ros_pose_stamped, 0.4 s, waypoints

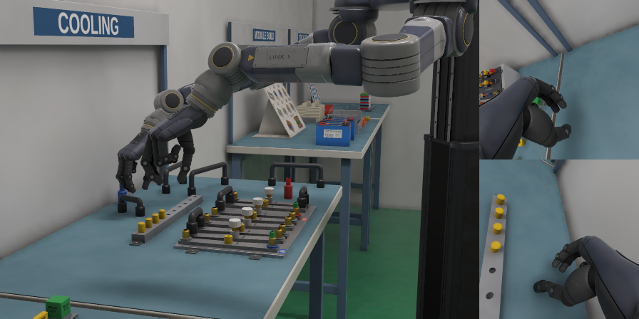R 641 -268 82, -1 -1 -100, 89 46 -1, 26, tips 15 26 124, 24 67 125, 6 67 125, -10 40 66, -22 39 59. L 622 186 198, 0 0 -100, -100 1 0, 26, tips 15 -26 124, 24 -67 126, 7 -68 126, -9 -40 65, -22 -38 59. Base. Camera 788 1361 440, -24 -95 -18, -97 25 0
right_pose: {position: {x: 0.6407, y: -0.2683, z: 0.0823}, orientation: {x: -0.518, y: -0.855, z: 0.005, w: 0.002}}
right_gripper: {position: 0.0261}
right_thumb: {thumb_x: 0.0153, thumb_y: 0.0264, thumb_z: 0.1245}
right_index: {index_x: 0.0240, index_y: 0.0675, index_z: 0.1253}
right_middle: {middle_x: 0.0065, middle_y: 0.0674, middle_z: 0.1249}
right_ring: {ring_x: -0.0100, ring_y: 0.0401, ring_z: 0.0657}
right_little: {little_x: -0.0216, little_y: 0.0393, little_z: 0.0592}
left_pose: {position: {x: 0.6223, y: 0.1864, z: 0.1975}, orientation: {x: -0.704, y: 0.710, z: 0.000, w: 0.003}}
left_gripper: {position: 0.0264}
left_thumb: {thumb_x: 0.0151, thumb_y: -0.0259, thumb_z: 0.1244}
left_index: {index_x: 0.0240, index_y: -0.0670, index_z: 0.1257}
left_middle: {middle_x: 0.0068, middle_y: -0.0675, middle_z: 0.1255}
left_ring: {ring_x: -0.0095, ring_y: -0.0399, ring_z: 0.0654}
left_little: {little_x: -0.0215, little_y: -0.0385, little_z: 0.0592}
base: {forward: 0.0000, left: 0.0000, turn_left: 0.000}

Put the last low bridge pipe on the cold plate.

right_pose: {position: {x: 0.6593, y: -0.3046, z: 0.0720}, orientation: {x: -0.434, y: -0.901, z: 0.001, w: -0.002}}
right_gripper: {position: 0.0264}
right_thumb: {thumb_x: 0.0154, thumb_y: 0.0266, thumb_z: 0.1245}
right_index: {index_x: 0.0238, index_y: 0.0684, index_z: 0.1256}
right_middle: {middle_x: 0.0065, middle_y: 0.0678, middle_z: 0.1259}
right_ring: {ring_x: -0.0101, ring_y: 0.0401, ring_z: 0.0658}
right_little: {little_x: -0.0213, little_y: 0.0395, little_z: 0.0592}
left_pose: {position: {x: 0.6224, y: 0.1865, z: 0.1975}, orientation: {x: -0.707, y: 0.708, z: -0.003, w: 0.004}}
left_gripper: {position: 0.0273}
left_thumb: {thumb_x: 0.0153, thumb_y: -0.0267, thumb_z: 0.1244}
left_middle: {middle_x: 0.0068, middle_y: -0.0676, middle_z: 0.1255}
left_ring: {ring_x: -0.0095, ring_y: -0.0399, ring_z: 0.0652}
left_little: {little_x: -0.0212, little_y: -0.0386, little_z: 0.0578}
base: {forward: 0.0001, left: -0.0011, turn_left: 0.000}
